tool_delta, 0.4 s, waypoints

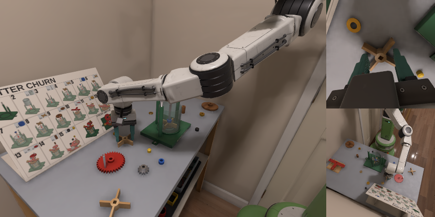R -138 444 569, 0 100 0, 96 0 26, 52. Base. Camera 472, 3 46 89, 100 -6 0

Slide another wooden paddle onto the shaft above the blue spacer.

R500500499500500500450 B500499500
